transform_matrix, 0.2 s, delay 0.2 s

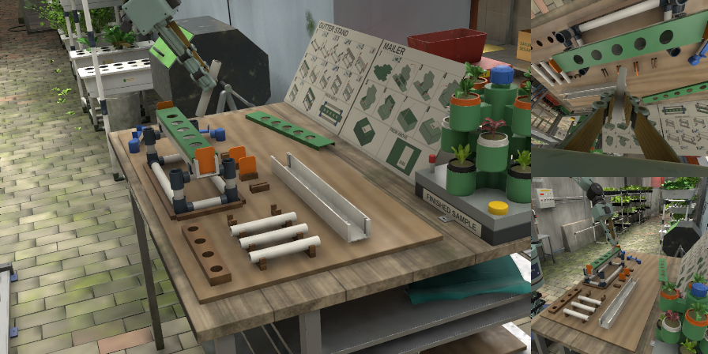R 823 123 269, 49 -20 -85, 38 93 0, 20. Base. Camera 476 -1287 628, 29 87 -39, 93 -35 -7
matrix: -0.789 0.377 0.485 0.823 0.318 0.926 -0.202 0.123 -0.526 -0.005 -0.851 0.269; gripper: 0.020
base: 0.000 0.000 0.000

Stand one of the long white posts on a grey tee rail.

matrix: -0.674 0.435 0.598 0.817 0.322 0.901 -0.292 0.183 -0.665 -0.004 -0.747 0.267; gripper: 0.000
